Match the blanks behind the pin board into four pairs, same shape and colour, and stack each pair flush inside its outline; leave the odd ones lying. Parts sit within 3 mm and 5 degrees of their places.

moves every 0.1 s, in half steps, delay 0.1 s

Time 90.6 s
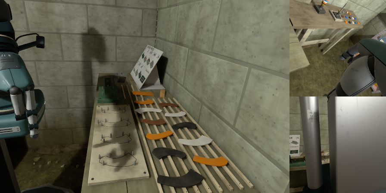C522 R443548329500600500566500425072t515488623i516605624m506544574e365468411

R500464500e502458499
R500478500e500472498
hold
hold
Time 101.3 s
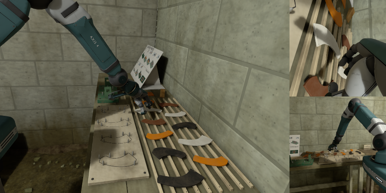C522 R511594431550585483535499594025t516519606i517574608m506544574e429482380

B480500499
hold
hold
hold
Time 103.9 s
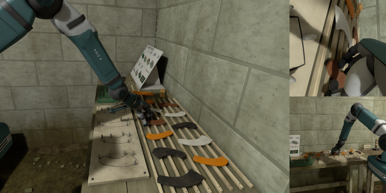C522 R513604424553583483532499595017t517524606i518566608m506544574e436488375

R508500500509520521500t500499500i500498499
R508500500511522521500t500500499i500497499m500500498
R508500500510522519500m500500497
R506500499508520516500t500502500i500497499m500500497
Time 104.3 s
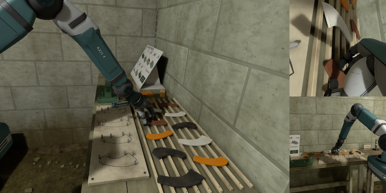C522 R514604424538591482545499589016t517524606i517566608m506544574e437488374

R506500499507516512500m500500497
R504500499506512510500m500500497
hold
hold
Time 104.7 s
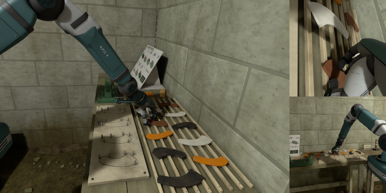C522 R514604424526595483556499583015t517525607i517566608m506544570e437489374

hold
Ri500498500
R500498500t500499500i500499500
R500492500500500498500t500498500i500502500
R502486499499496496500t499495500i499505499
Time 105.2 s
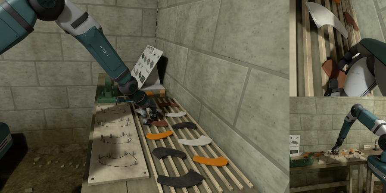C522 R514604424526595483556499583015t517525607i517566608m506544569e437489374

R505486497495488488500t499494500i499508499m500500502
R507490496490480481500m500500504
R508496494486474472500t500498500m500500504
R510500492485470468500m500500503
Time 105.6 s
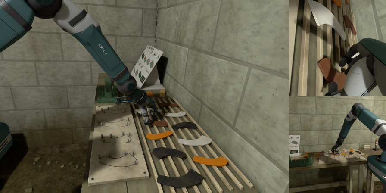C522 R516601424537591482547498588025t516519607i516574607m506544571e436487373

R510508494485474470500m500500502
R507516496487480476500
R503520497493488486500m500500501
R500520498
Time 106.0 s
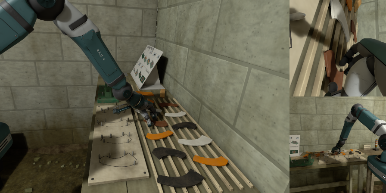C522 R518603423557580482531499595025t517519607i516574607m506544574e437488374

R500512500
hold
R500500500
hold
Rt500505500i500495501
hold
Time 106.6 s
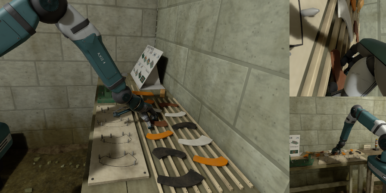C522 R518605422558580482531499595025t516519607i516574607m506544574e439490374

Ri501495500
Ri501495500
Ri501494500
Rt500498500i500497500
Rt501504498i501495497m500500499
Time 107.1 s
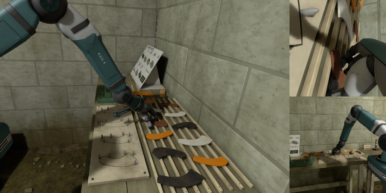C522 R519605423558580482531499595018t516523607i517569609m506544574e439490374

Rt501510496i502490494m500500497
R498498500t502516494i503486492
R498490500t501514496m500500497
R496480501t501514496i503483492m500500497
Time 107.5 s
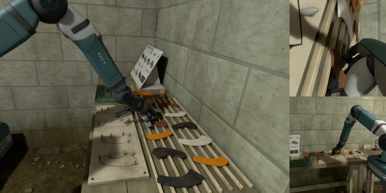C522 R519605422558580482531499595016t517525605i517568608m506544572e438490374

R486466509500496500500t500512497i502485493m500500497
R469458519500494500500t500508498i502489495m500500497
R438464536500488498500t499505499i501492496m500500497
R410480550500482498500t500507498i502490495m500500497
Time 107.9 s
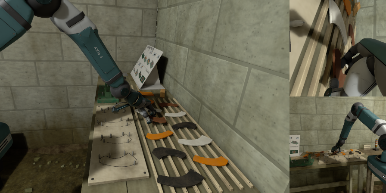C522 R515599424558580483529499596015t517526606i517568608m506544568e435486373

R392490563498478500500t500508498i502488495m500500497
R385494569498474500500t500510497i502487494m500500497
R380494570500474498500t501512496i503485493m500501498
R380494570500474498500t501513495i503484492m500501498
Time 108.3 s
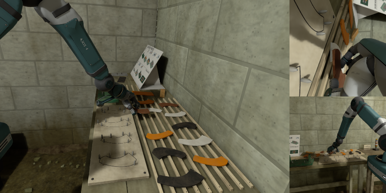C522 R495596436561579492514500599015t517526606i517568608m506544565e425480376

R394494563500476500500t500514495i503483491
R411496553500480500500t500514495
R433498539500484500500
R452498528500490500500
